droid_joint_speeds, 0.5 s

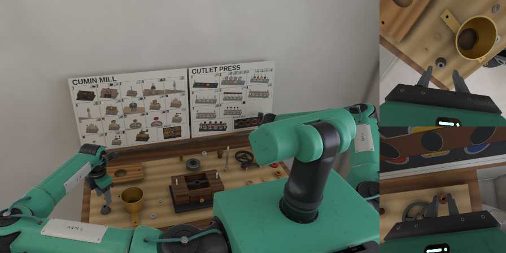R joints 99 40 -123 81 -99 46 49, 760 -305 40, 43 0 -90, 0 -100 0, 22. L joints 96 70 -103 101 -88 81 -28, 556 443 93, -1 -3 -100, -85 -53 2, 52. Torso joints 646. Camera -290 343 932, 80 -23 -55, -27 -96 0

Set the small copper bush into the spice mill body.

[0.00, 0.00, 0.00, 0.00, 0.00, 0.00, 0.00, 1.00, -0.07, -0.03, -0.03, -0.05, -0.06, -0.05, -0.12, 0.53, 0.000]
